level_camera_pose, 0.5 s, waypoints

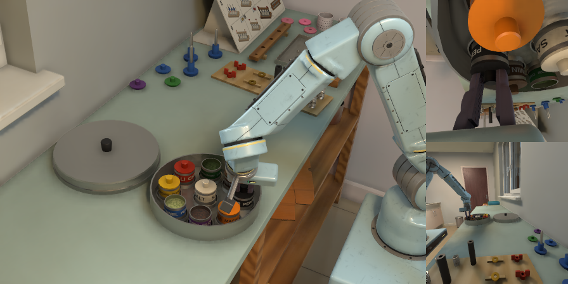R 105 858 1000, 5 93 38, -99 1 12, 17. Camera 920, 3 59 80, 100 -5 0
R526715500505593538401501512017

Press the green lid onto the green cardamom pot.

R526710501505593537401501512026
